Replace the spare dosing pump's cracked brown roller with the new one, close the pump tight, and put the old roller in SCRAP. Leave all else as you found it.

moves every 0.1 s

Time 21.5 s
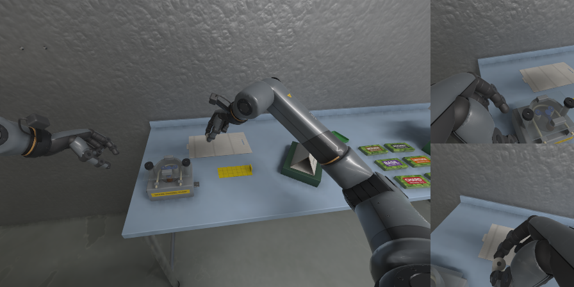C539 R490588373453588491496508600004t517533623i525562624m506545563r486543556e582584309 L420585341556583501514492401019t517479623i526429625m506456575r487460567e370575238 E486539

L499500499
L499500499
hold
hold
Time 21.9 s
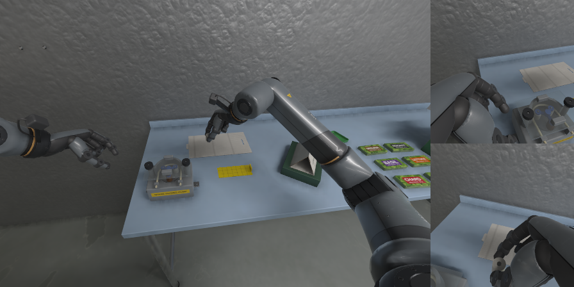C539 R490588373453588491496508600004t517533623i525562624m506545563r486543556e582584309 L420585341557582501514492401019t517479623i526429625m506456575r487460567e370575238 E486539

hold
R500508503 L506500509
R500519506 L512502519500501500500
R500533511 L520511529
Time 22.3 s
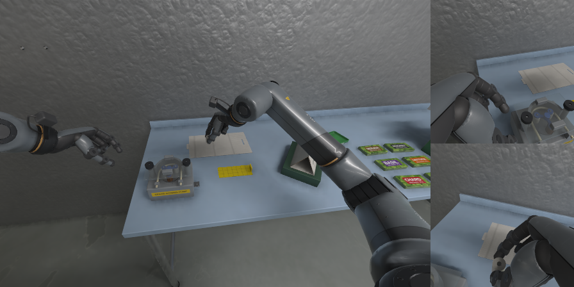C539 R490590374453588491496508600004t517533623i525562624m506545563r486543556e583585308 L422585344557582501514492401019t517479623i526429625m506456575r487460567e371576243 E486539

R500543515500501500500 L525520532
R500548514500501499500e496517492 L521523523500500500500
R501549511e495518491 L513521509
R500549506e497518489 L505512501
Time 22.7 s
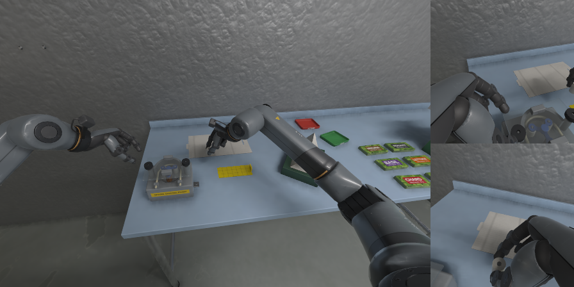C539 R490612380453588491497508600004t517533623i525562624m506545563r486543556e581592304 L431595354556583500513491401019t517479623i526429625m506456575r487460567e375580251 E486539

R500547502e498516489 L501504499
R500539500e498513491
R500529500
R501520500
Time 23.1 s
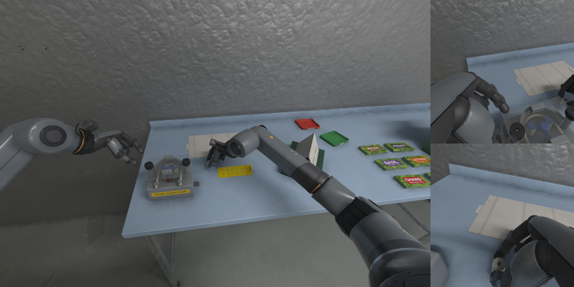C539 R490629381453588492497508600004t517533623i525562624m506545563r486543556e580597301 L432596354556583500513492401019t517479623i526429625m506456575r487460567e375580251 E486539

R500513499t501509498i499491497
R500506499t501503499i500497499
Rt500499500i500501500
Rt500499500i500501500
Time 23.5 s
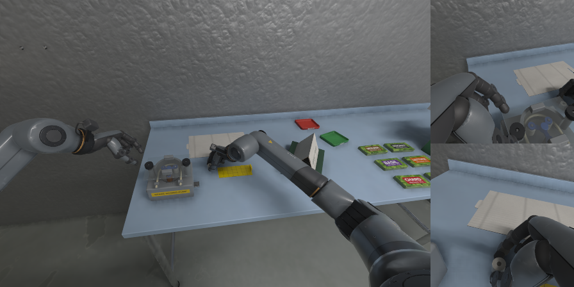C539 R490632381453588492497508600005t517532623i525563624m506545563r486543556e580598300 L432596354556583501513492401019t517479623i526429625m506456575r487460567e375580251 E486539

Rt500498500i500502500
R500501500t500498500i500502500
Rt500494500i500505500m500500502r500499502
Rm500499505r500499505
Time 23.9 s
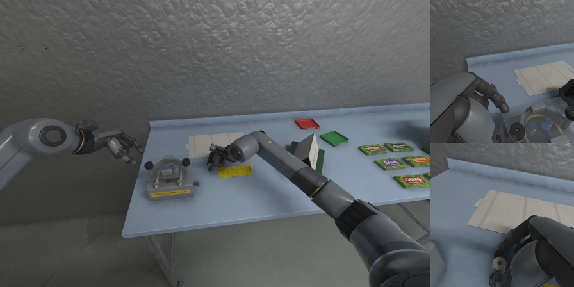C539 R490633381453588492497508600010t517529623i525566624m506545564r486543556e580598300 L432596354556583500513492401019t517479623i526429625m506456575r487460567e375580251 E486539

Rt500495500m500498507r500499505
Rm500499508r500499505
Rm500500506r500499505
Rm500501504r500499505
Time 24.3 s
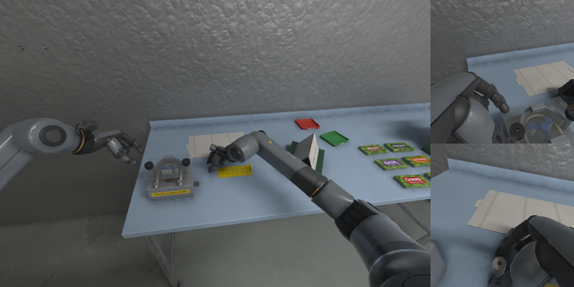C539 R490633381453588492497508600016t517524623i526569624m506543572r487541563e580598300 L432596354556583500513492401019t517479623i526429625m506456575r487460567e375580251 E486539

Rr500499504
Rm500500501
Rm500500501
R500498500
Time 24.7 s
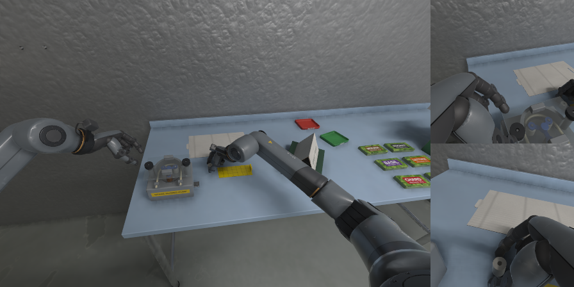C539 R490633381453588492497508600016t517524623i526569624m506544574r487540567e580598300 L432596354556583500513492401019t517479623i526429625m506456575r487460567e375580251 E486539

R500490500
R500479500
R500464501
R500452500t500498500i500502500e501486510
